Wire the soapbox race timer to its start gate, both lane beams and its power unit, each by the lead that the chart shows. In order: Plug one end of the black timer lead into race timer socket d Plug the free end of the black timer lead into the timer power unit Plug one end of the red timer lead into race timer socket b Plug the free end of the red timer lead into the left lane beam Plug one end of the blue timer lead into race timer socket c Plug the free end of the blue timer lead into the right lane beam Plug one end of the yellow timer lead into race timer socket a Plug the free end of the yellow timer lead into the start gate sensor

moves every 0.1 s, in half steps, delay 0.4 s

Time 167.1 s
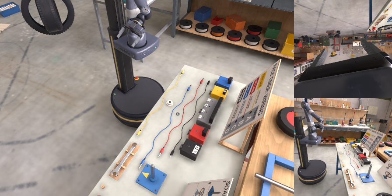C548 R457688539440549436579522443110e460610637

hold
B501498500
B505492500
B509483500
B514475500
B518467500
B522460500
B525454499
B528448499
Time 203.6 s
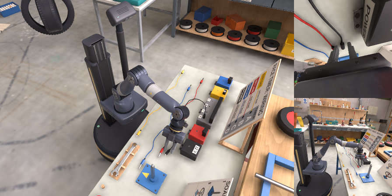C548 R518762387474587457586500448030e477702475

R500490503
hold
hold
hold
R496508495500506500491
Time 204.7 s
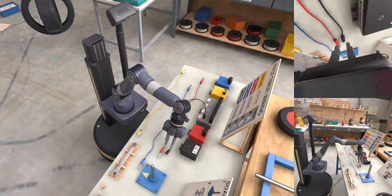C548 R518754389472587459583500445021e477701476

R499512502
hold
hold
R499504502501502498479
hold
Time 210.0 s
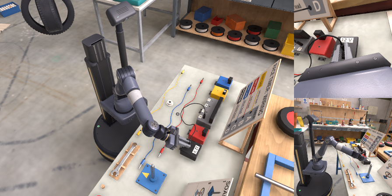C548 R545750388586549486484500401012e461698471

hold
R502494501500500497515
hold
hold
hold
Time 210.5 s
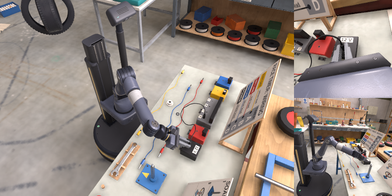C548 R545750388585551487484500401012e461698471

R497498500
hold
R490492503500500500503
R479484505
R461468514503504502500
R446452525511510505500
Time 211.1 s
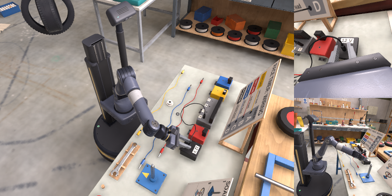C548 R546750388586550487484501401027e461698471

R443440543520520509500
R454438566528526512500
R476448583534530514500
R498458597536532515500
R518472600536532515500
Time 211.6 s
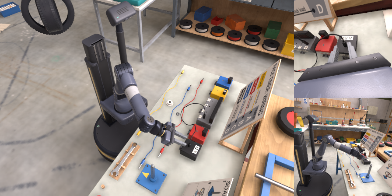C548 R538743391584552485481504402030e457694476

R528480603534532514500
R534486602534530514500
R539488601534530514500
R545492600536532515500
R546496598537532514500
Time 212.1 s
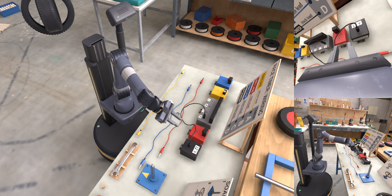C548 R534730414572567481453527416030e451686498

R548498599535532512500
R549500600535532512500
R550502599537532514500
R550506599537532514500
R552508600537532514500
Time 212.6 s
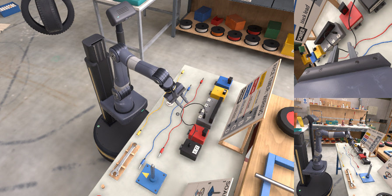C548 R545728441556582486427541445030e450685507

R552510600539532515500
R553512598539532515500
R553516598537534514500
R552520597537534514500
R553524596537532514500
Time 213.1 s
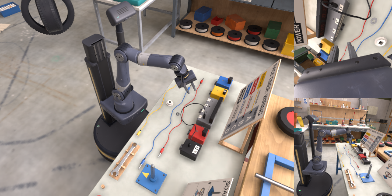C548 R558729468542591500410541484030e459686507

R552532593537532514500
R549540590537532514500
R546548584535532512500
R542556573534530511500
R530554555528522509500
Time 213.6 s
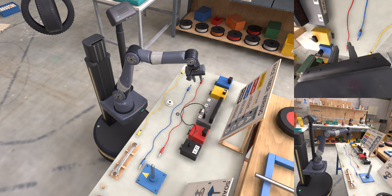C548 R573734496531593520407526526030e474690506

R515542530515512506500
R505524513504506501500
R501512506
R499504502501500498500
hold
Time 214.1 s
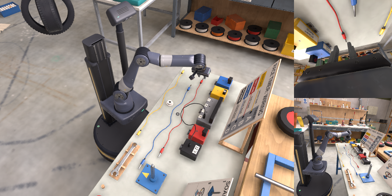C548 R585748517527588539416502554030e485695508

hold
hold
hold
R497498498
hold
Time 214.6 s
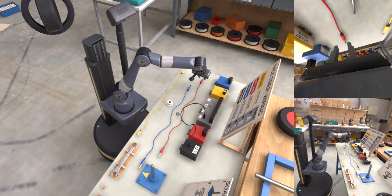C548 R586752519528587541417500556030e486695508

R497498498
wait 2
R498498499
R498500499500500500491
R499510504500496500500
R499524509500492500500
R499542512500488500500
R499552512500488500500
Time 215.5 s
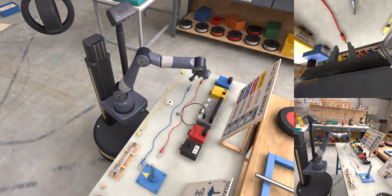C548 R585752519528587541417500556030e485695508

R500540507
R499522502
R498512499
R498510499
hold
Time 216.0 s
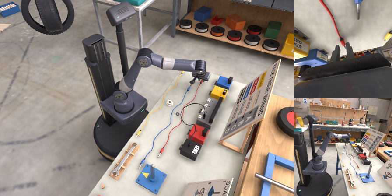C548 R586760521525587543413500550021e488697508

R497504500
R497504500500500500479
hold
hold
hold
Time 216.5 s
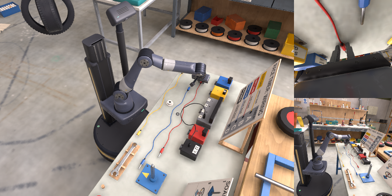C548 R586764521525587543413500549021e489697508

hold
hold
R502488497496500499500
R503470495488502496500
R501450491473506493500
R500440486458510490500
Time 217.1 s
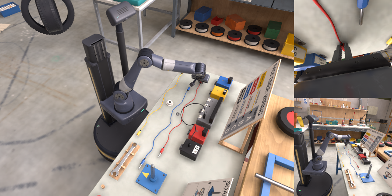C548 R585764521524587543413500549012e489697508

R502434477449510489500
R506434467445508491500
R505438457443504494500
R504444449442500496500
R501452440442498499500
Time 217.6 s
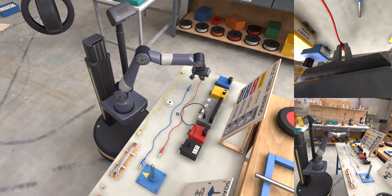C548 R587754519531593520416517551012e485695512

R499460431441496500500
R496472426442492506500
R492478421443488509500
R489486419445486513500
R487492418447484517500
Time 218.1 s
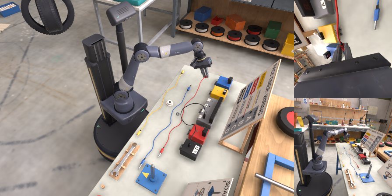C548 R588739506535589471418544535012e483694517

R487498418451480522500
R486498415454478524500
R488498413458476529500
R492500414461474531500
R495504416466474535500
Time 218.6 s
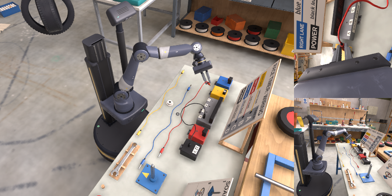C548 R586735484534568435410545500012e482693518

R498508426473476535500
R502516445483482525500
R503520468491490513500
R500518486495496507500
R498512496
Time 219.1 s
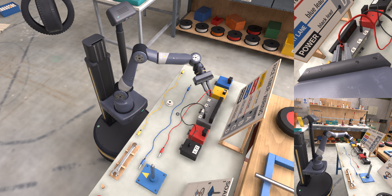C548 R585735461535551421407511466012e480693513

R497506500
R497504500
hold
hold
hold
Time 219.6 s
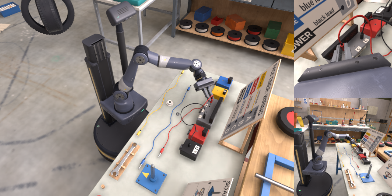C548 R586740455535549420409500460012e482694511

R499508502
R500516503
R500520503
R497516500
hold
R498502499
